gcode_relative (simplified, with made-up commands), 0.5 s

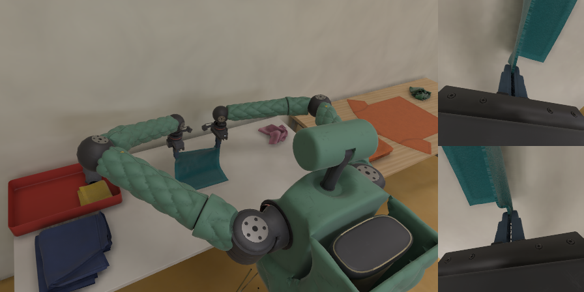R 790 -65 950, 0 -1 -100, 100 1 0, 4. L 788 187 963, -1 0 -100, -100 -1 1, 3. Base. Camera -257 600 1990, 64 -41 -65, -48 -88 9

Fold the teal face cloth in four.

T1 G91 G1 X6.4 Y-0.3 Z-7.8 A0.0 B0.0 C0.0 S3.7
T2 G91 G1 X6.6 Y-0.4 Z-7.7 A0.0 B0.0 C0.0 S0.5
